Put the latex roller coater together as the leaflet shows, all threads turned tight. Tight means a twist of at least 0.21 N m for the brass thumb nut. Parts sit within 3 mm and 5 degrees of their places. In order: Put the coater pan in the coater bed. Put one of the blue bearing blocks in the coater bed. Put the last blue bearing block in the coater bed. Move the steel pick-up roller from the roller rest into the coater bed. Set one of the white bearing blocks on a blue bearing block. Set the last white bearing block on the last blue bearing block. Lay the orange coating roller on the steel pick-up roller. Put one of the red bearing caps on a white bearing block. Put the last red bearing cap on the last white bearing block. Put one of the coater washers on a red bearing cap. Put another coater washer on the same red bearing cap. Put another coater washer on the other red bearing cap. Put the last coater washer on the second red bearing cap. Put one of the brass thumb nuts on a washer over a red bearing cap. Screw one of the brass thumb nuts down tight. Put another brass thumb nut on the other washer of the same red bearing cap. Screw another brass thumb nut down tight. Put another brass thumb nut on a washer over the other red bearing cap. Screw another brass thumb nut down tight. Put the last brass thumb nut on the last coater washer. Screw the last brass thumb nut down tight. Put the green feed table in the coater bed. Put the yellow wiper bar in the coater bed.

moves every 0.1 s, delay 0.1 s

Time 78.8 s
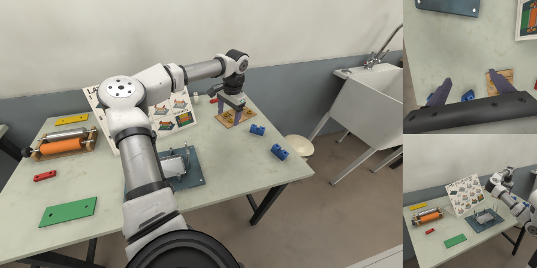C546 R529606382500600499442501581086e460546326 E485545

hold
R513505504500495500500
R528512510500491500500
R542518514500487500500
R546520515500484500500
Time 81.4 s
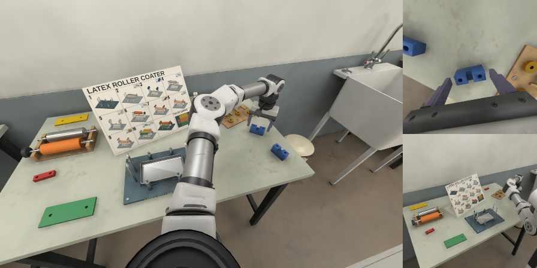C546 R572632397500600500410500544086e505564338 E485545

hold
hold
hold
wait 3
R491490495
R480480489500502499500
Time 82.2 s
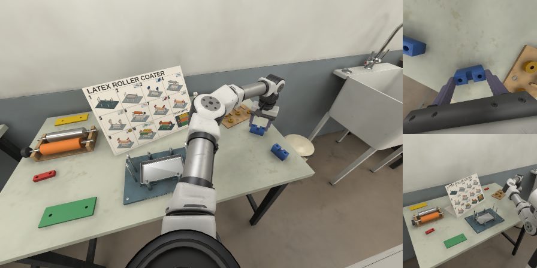C546 R572632397500600500410500544068e503563337 E485545

R467474481500508499500
R459476475500514500500
R455478472499516500500
R454479472499516500500
R453480472499515500500
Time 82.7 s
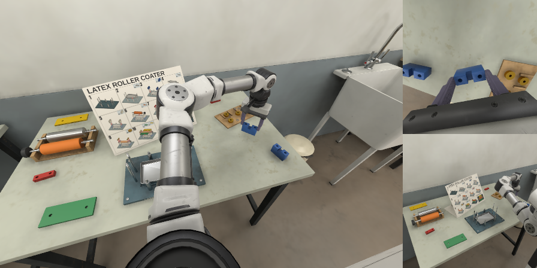C546 R553621386501600500419500559068e477552333 E485545

R453481471499514500500
R453480471499514500500
R453480471499514500500
R453480472499514501500
R453481472499514501500
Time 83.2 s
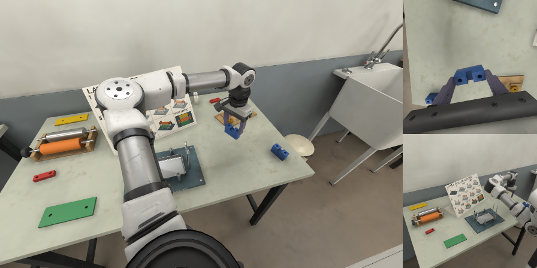C546 R530611371501600500436501577068e452545321 E485545

R453480472499514500500e455505469
R453480471499513500500e455510467
R453481472500513500500
R453481472500514500500
R454480472499514500500
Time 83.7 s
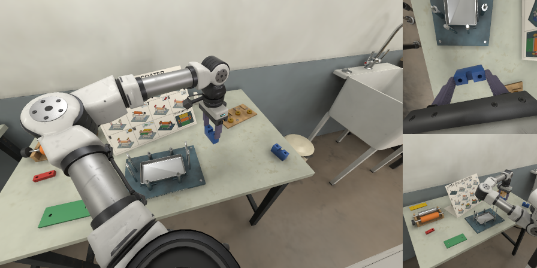C546 R506601357501600500456500590068e431546303 E485545

R457482474499513500500
R465485479499510501500
R475490485499507501500
R487498492499504500500
R495504497
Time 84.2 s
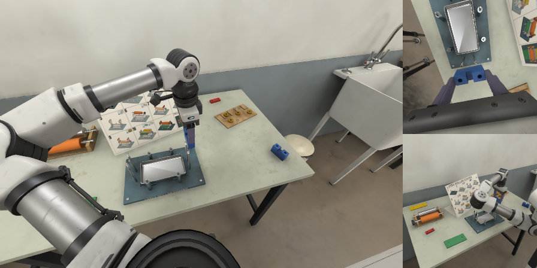C545 R489594346500600499473501596068e421547289 E485545

R499507500500500500500
R500506500
R500505500
R500503500
hold
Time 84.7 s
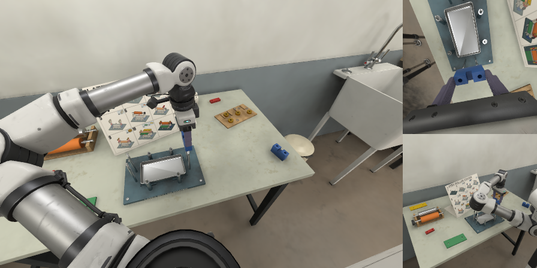C546 R488597346500600499473501596068e420548289 E485545

hold
hold
R500501501
R499503501
R499505501501500500500
R499506500
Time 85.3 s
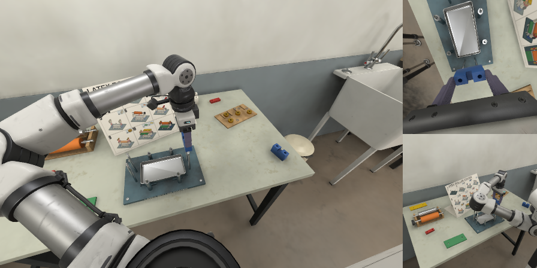C546 R488598346500600499473501596068e420549289 E485545

R500506500
R500506500
R500506500
R500506500
R500506500
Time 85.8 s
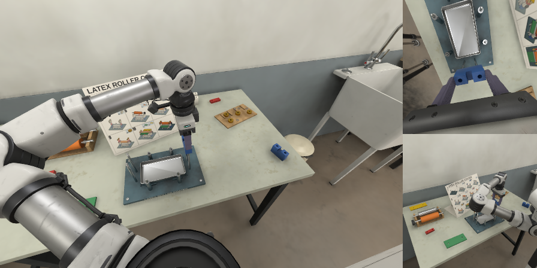C546 R488601346500600500473500596068e419550289 E485545

R500506500
R500506500
R500506500
hold
hold
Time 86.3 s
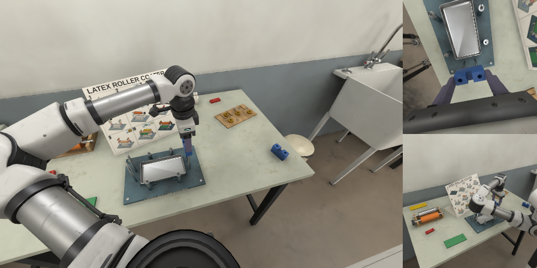C546 R488604346500600500473500596068e419551289 E485545

hold
R500513500
R500528500
R500538499
R500539499
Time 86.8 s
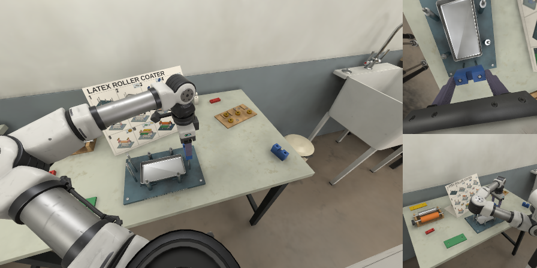C546 R488613346500600499473501596068e418555289 E485545

R500537499
R500533500
R500525500
R500517499
R500508500
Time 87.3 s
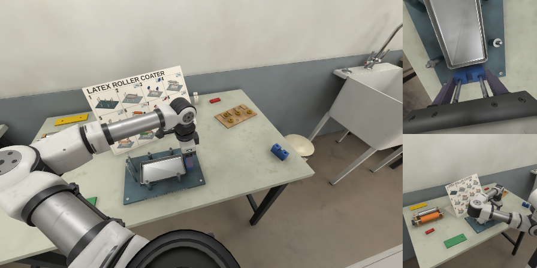C546 R488628346501600500473500596068e417562290 E485545

hold
hold
hold
R500500500500500500510
R500500500500500500508
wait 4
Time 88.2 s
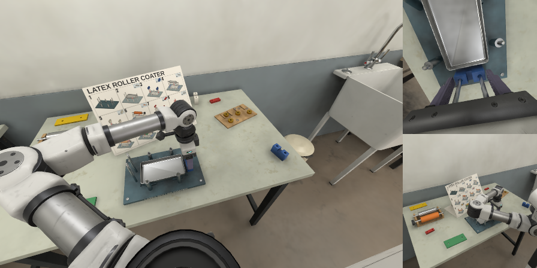C546 R488629346501600500473501596076e417563291 E485545

hold
hold
R500488500
R500476500
R500465500
R502465500500500500508
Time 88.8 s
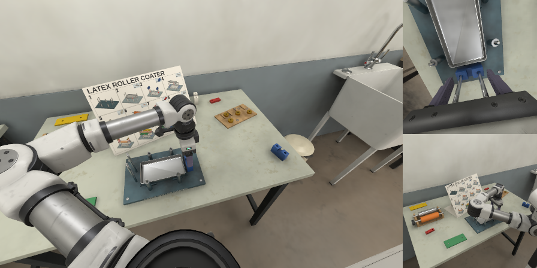C546 R488621346501600500473500596076e418559290 E485545

R513477502500499500500
R528493504500498500500e514497523
R542503507499497500500
R550505508500497500500
R554505508500497500500
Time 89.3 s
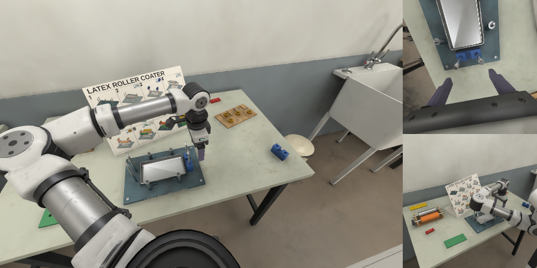C546 R503616348500600499470501595084e426556302 E485545

R555504508500496500500
R555504508500496499500
R554504508500496499500
R554505508500496500500
R555504508501496500500
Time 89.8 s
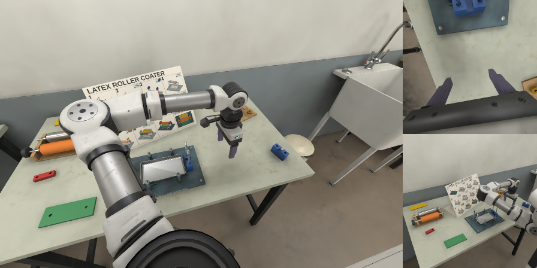C546 R530618352500600499463501593084e447555321 E485545

R555505508501497500500
R554504508500497499500
R554505508500496499500
R554504508500496500500
R554504507501496500500
